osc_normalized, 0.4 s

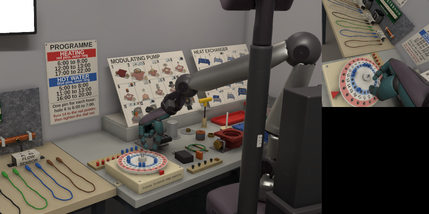R 291 304 105, 0 0 -100, 60 80 0, 6, tips 15 32 124, 15 62 126, 7 44 73, -10 41 64, -22 39 57. Base. Camera -823 703 585, 89 -35 -28, -36 -93 1

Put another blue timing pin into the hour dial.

[0.543, 0.161, -0.003, 0.007, -0.002, -0.108, 0.87, 0.000, 0.000, 0.000, 0.000, 0.000, 0.000, 0.000, 0.000, 0.000, 0.000, 0.001, 0.007, 0.005, -0.001, 0.013, 0.000, 0.000, 0.000]
